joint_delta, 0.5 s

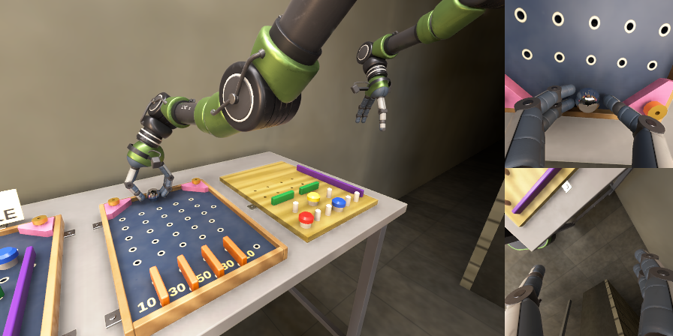R joints -14 73 3 10 -115 15, 686 -52 185, 0 0 -100, 100 0 0, 126, tips 0 -75 146, 12 74 147, -12 74 147. L joints 41 33 54 -40 -82 -95, 482 663 27, 0 0 -100, -53 85 0, 40, tips 0 29 145, 12 -28 146, -12 -28 146. Torso joints 723. Base. Camera -129 412 336, 93 -5 -36, -5 -100 0

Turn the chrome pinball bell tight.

R500495511500494501500 L491538460545489506491t500500500i500500500m500501500 B500500500
